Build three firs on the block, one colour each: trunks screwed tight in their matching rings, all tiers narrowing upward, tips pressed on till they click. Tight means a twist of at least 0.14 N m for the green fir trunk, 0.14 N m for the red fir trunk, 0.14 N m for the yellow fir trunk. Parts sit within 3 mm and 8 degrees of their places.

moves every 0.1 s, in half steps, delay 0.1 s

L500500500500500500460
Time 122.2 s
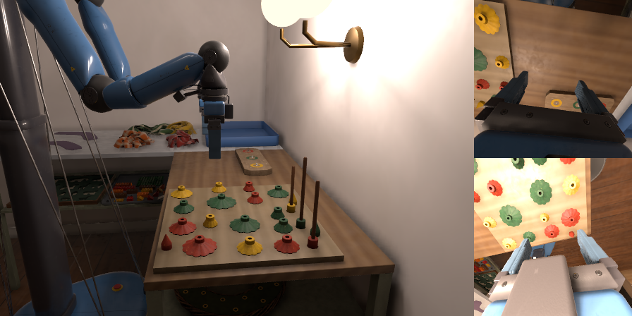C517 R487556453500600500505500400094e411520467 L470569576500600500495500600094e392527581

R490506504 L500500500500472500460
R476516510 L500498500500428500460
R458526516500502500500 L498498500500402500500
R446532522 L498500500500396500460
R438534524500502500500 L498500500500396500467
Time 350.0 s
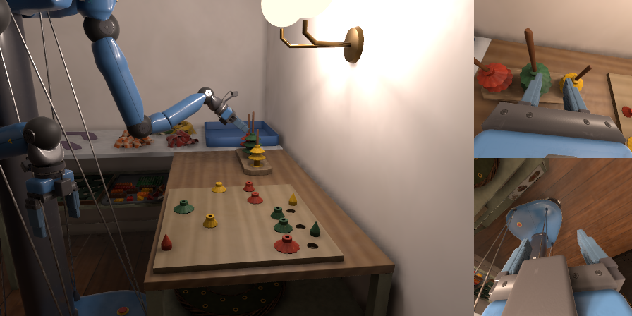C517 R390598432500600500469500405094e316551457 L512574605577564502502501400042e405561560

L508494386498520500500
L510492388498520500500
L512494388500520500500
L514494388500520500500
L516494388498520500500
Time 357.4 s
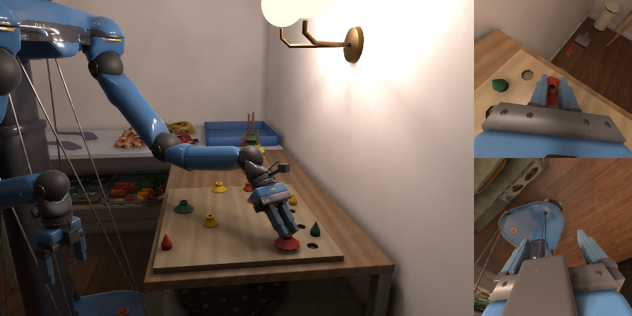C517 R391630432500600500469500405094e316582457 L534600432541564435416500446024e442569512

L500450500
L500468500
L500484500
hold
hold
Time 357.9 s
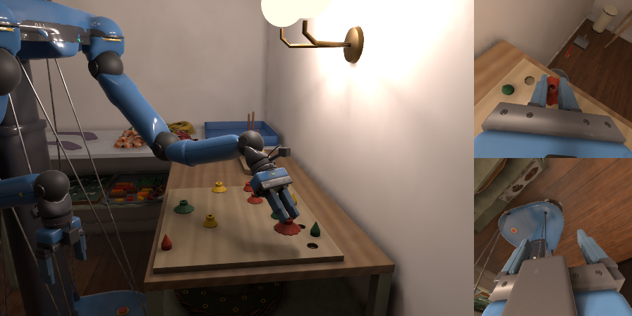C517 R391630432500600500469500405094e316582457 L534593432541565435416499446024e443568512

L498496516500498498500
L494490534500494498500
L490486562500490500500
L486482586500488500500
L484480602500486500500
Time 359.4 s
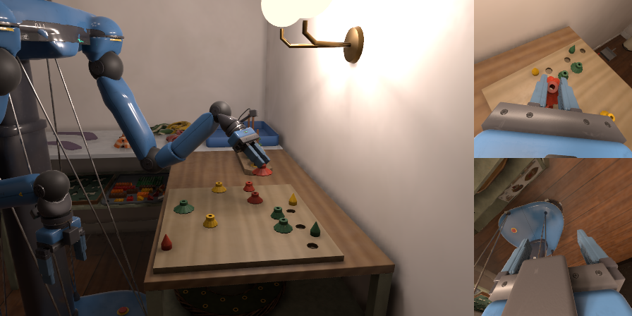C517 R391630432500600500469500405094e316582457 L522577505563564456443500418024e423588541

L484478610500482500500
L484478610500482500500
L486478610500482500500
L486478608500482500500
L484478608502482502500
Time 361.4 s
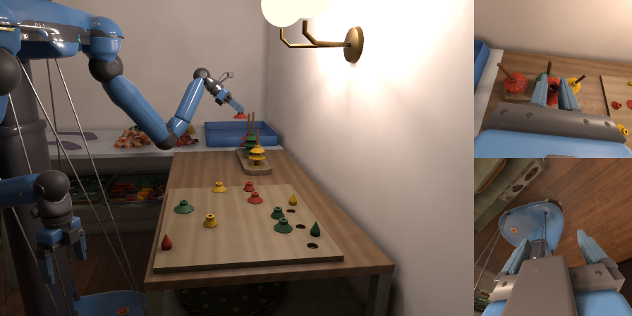C517 R391630432500600500469500405094e316582457 L508553625577564503505500400024e427576587

L532484606500480500500
L536490602502482500500
L538498590502484500500
L530506564502488500500
L518510536502492500500
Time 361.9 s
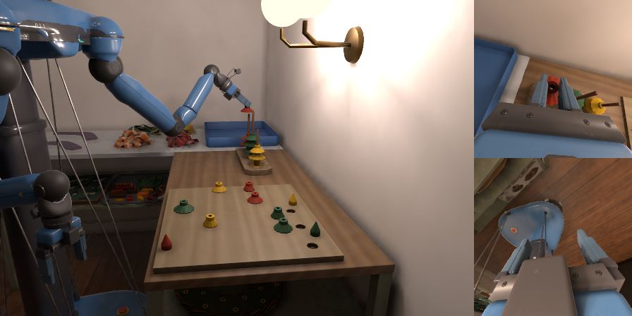C517 R391630432500600500469500405094e316582457 L517552651575565515520500402024e432566597

L508506514
L502502502500498498500
hold
hold
L502506498
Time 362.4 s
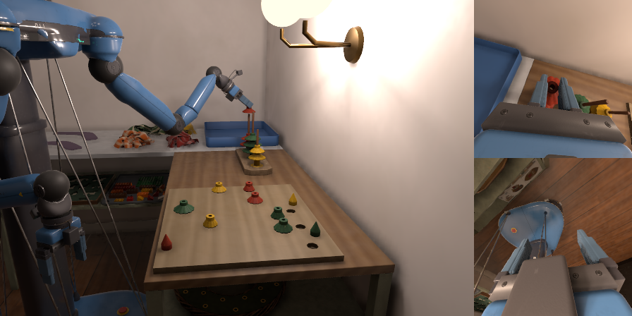C517 R391630432500600500469500405094e316582457 L518553653575564516522500402024e432566597

L502516498
L502524498
L500534498
L500554500
L500572500
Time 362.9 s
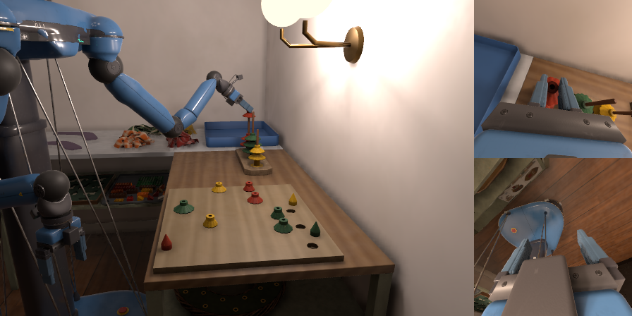C517 R391630432500600500469500405094e316582457 L518562652575564516522500402024e430569594

L500580498
L500576498
L500554500
L500530500500500500518
L500514498
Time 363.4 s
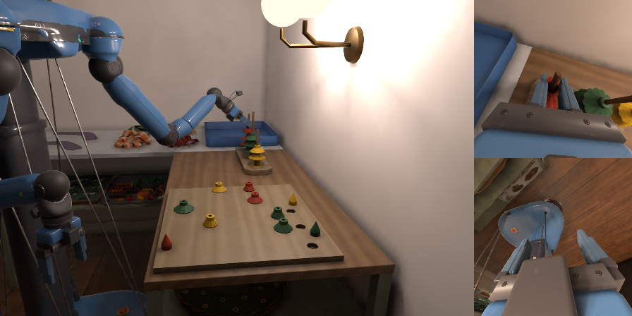C517 R391629432500600500469500405094e316582457 L518578652575564516522500402024e425575590

hold
L500500500
hold
hold
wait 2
L488492496
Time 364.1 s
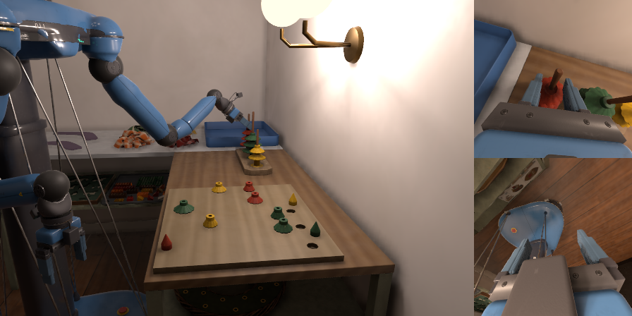C517 R391630432500600500469500405094e316582457 L518579652575564516522500402042e425576589

L472486492
L458480484500502500500
L454480470500506500500
L460490440500516500500
L468504410500526502500
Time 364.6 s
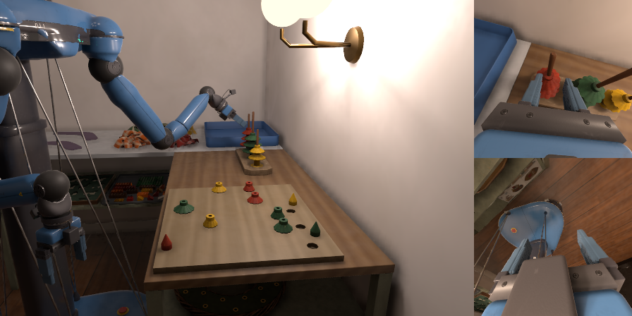C517 R390629432500600500469500405094e316582457 L508575644576564512516500401042e420580586

R500500500 L476512394500530502500
L480514388500532500500
L482516384500534500500
L480516384498536500500
L480516386498536500500
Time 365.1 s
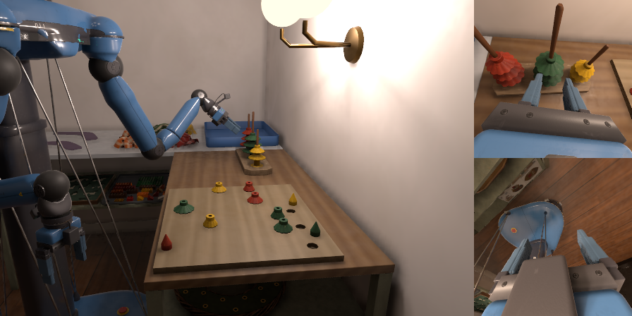C517 R391630432500600500469500405094e316582457 L502579614576564490486500401042e412588574

L480516386500534500500
L480514386500534500500
L480514384498534500500
L482516384498534500500
L480516386500534502500
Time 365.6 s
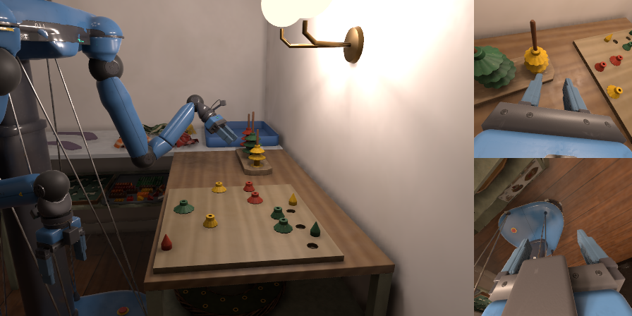C517 R390630432500600500469500405094e316582457 L496583583569564467457501410042e406593562

L480516386500534502500
L480518386498536500500
L480518386498534500500
L480518386498534500500
L478518388500534500500
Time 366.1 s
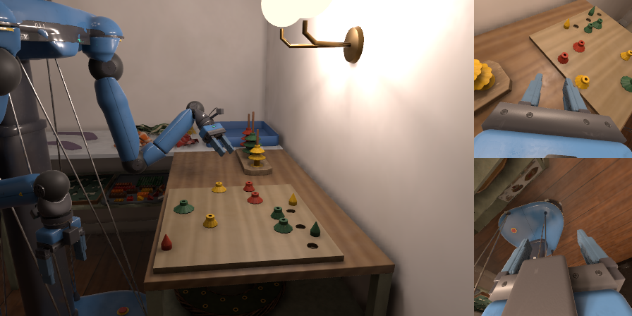C517 R391630432500600500469500405094e316582457 L491588552555564447431500428042e400595554

L478518390500534500500
L480522396498532500500
L482528408498528500500
L488530438500518500500
L494530470500510500500
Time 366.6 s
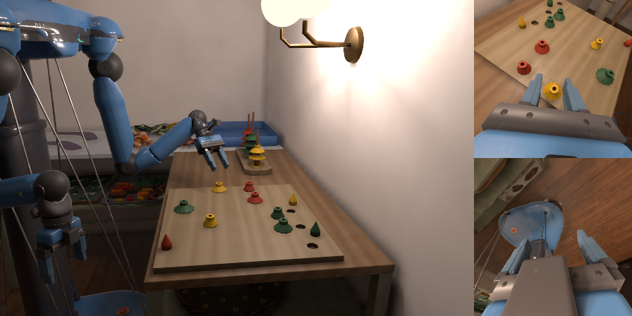C517 R391630432500600500469500405094e316582457 L486594527540565435415500448042e395596549

L498518490
hold
hold
L500508500
L500518500
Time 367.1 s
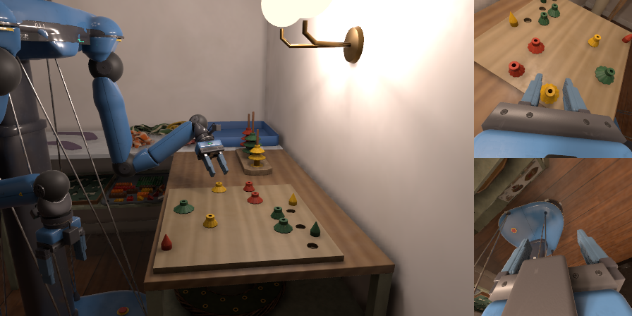C517 R391630432500600500469500405094e316582457 L486597526539564434414500449042e394596548

L500530500
L500534500
L500530500
L500520500500500500460
L500510500500500500460
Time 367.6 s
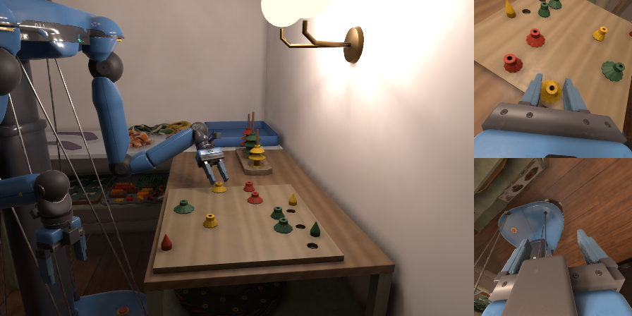C517 R391630432500600500469500405094e316582457 L486605526539564434414500450042e391596548

L500504500500500500460
L500500500500500500461
L500500500
hold
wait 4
L500488500
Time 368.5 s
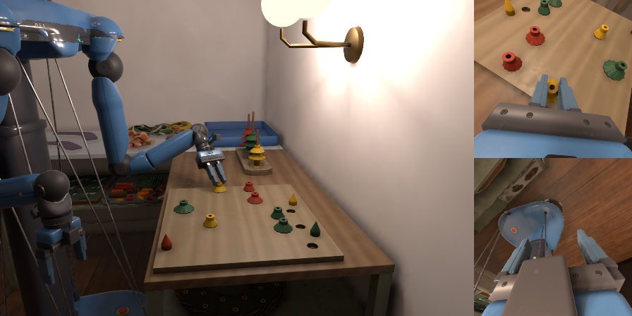C517 R390630432500600500469500405094e316582457 L486605526539564434414500449023e390596548

L500474500
L500456500
L500444500
L500452500
L500468500
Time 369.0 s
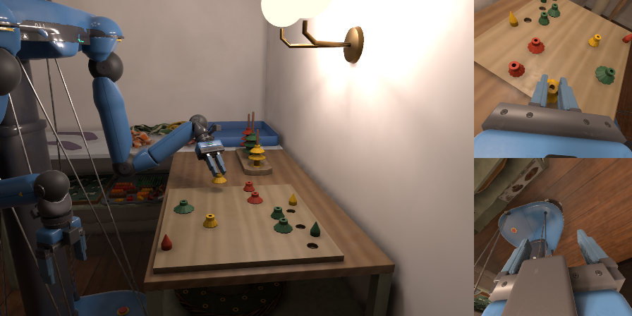C517 R391630432500600500469500405094e316582457 L486594526539565434414500449023e395596549

L500484500
hold
hold
hold
L506494510500496500500
L514484524500490500500
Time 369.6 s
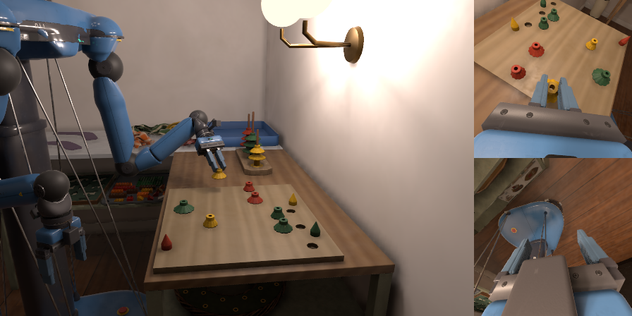C517 R391630432500600500469500405094e316582457 L486592526539564434414500449023e397596549

L528470546500482500500
L538460564500476500500
L544454574500472500500
L548452580500470500500
L550450582500470500500
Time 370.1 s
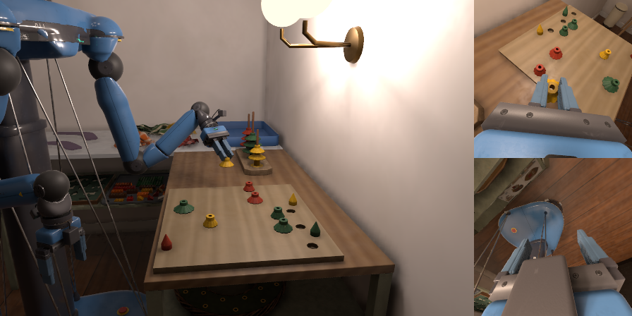C517 R391630432500600500469500405094e316582457 L495582542552564443426500433023e407594555

L550450582500468500500
L548450580502468500500
L548450580502470500500
L548450582500470500500
L548450582500468498500
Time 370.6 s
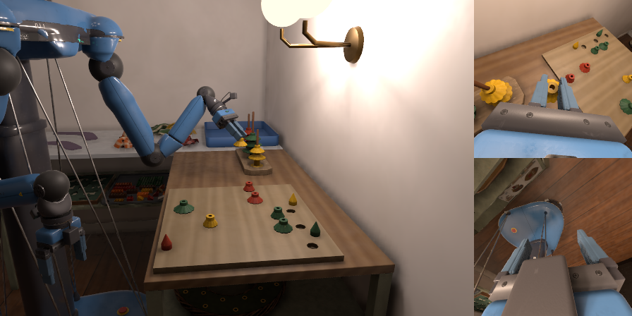C517 R391630432500600500469500405094e316582457 L509569564565565460449500414023e422587564

L548452584500468498500
L550456584500468500500
L548468582502468500500
L544484576502470500500
L530502554500480500500
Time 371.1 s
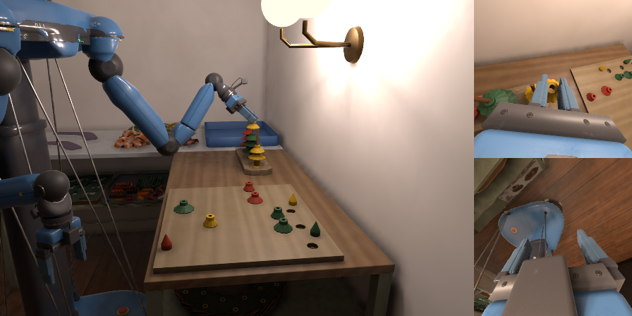C517 R391630432500600500469500405094e316582457 L522558587574565481476500403023e433579573

L516514530500488500500
L506512510
hold
hold
hold
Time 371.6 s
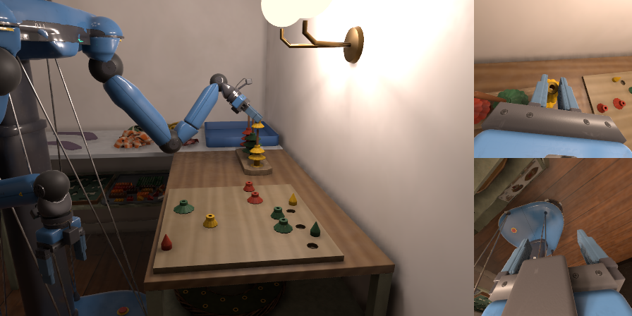C517 R390630432500600500469500405094e316582457 L526560593575565487484500401023e433579573

L500508500
L498518500
L498522500
L500526500
L500538500
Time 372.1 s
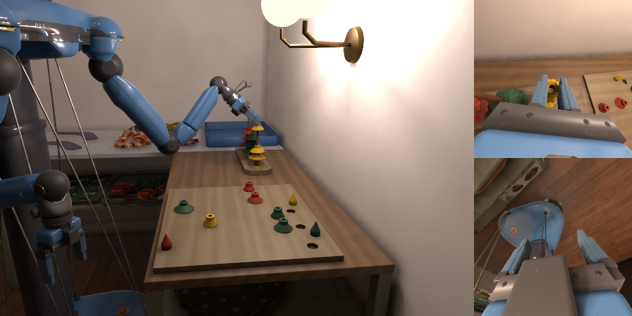C517 R391630432500600500469500405094e316582457 L526564593575565487484500401023e430581572

L500548500
L500554500
L500554500
L498542500
L498524500500500498519
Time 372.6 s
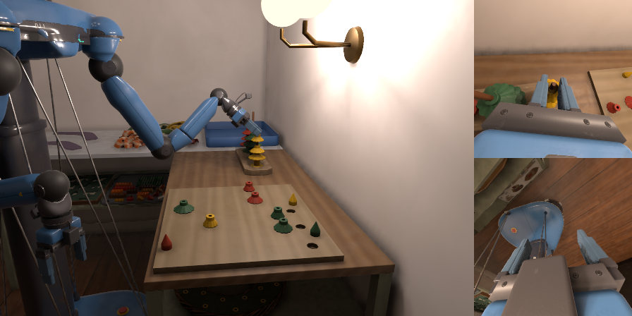C517 R391630432500600500469500405094e316582457 L526577593575565487484499401023e424585568

L500510500
L500504500
hold
hold
hold
